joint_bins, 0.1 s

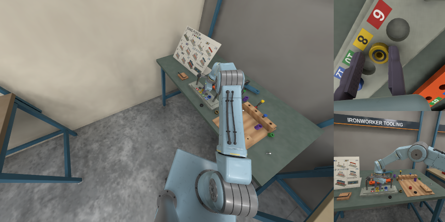R joints -16 66 -13 58 11 71 55, 719 163 40, -4 25 -97, 99 16 0, 36. Torso joints 581. Camera 5 210 699, 51 20 -84, 36 -93 0

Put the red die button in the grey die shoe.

128 125 127 128 126 132 128 128 128
